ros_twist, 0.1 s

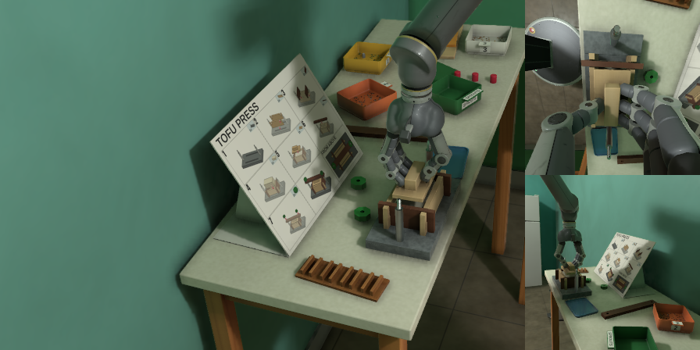R 503 -1 125, 3 1 -100, 99 13 3, 20, tips 0 -24 175, 30 19 178, 0 19 178, -30 20 177. Base. Camera -20 1197 1015, 51 -66 -55, -83 -54 -12

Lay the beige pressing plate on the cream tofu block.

twist: {linear: {x: -0.004, y: 0.000, z: -0.023}, angular: {x: 0.00, y: 0.00, z: 0.00}}
gripper: {position: 0.005}
thumb: {thumb_x: 0.000, thumb_y: 0.000, thumb_z: 0.000}
index: {index_x: 0.000, index_y: 0.000, index_z: 0.000}
middle: {middle_x: 0.000, middle_y: 0.000, middle_z: 0.000}
ring: {ring_x: 0.000, ring_y: 0.000, ring_z: 0.000}
cmd_vel: {linear: {x: 0.000, y: 0.000}, angular: {z: 0.00}}
